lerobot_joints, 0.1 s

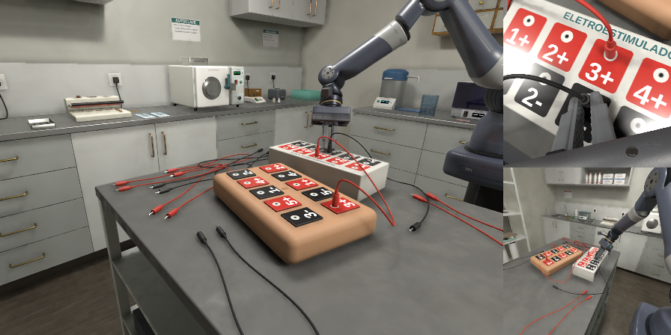R joints 53 50 78 37 61 -117, 453 -327 944, 39 35 -85, 68 -73 1, 11. Torso joints 549. Base. Camera 1168 160 1170, -61 -72 -34, -77 64 2
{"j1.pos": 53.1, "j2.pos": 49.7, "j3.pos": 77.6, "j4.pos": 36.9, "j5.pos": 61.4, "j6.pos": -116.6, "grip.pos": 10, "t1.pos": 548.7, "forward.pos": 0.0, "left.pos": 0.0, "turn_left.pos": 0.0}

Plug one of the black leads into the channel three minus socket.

{"j1.pos": 53.0, "j2.pos": 49.5, "j3.pos": 77.6, "j4.pos": 36.5, "j5.pos": 61.6, "j6.pos": -116.2, "grip.pos": 0, "t1.pos": 548.9, "forward.pos": 0.2, "left.pos": 0.0, "turn_left.pos": 0.0}
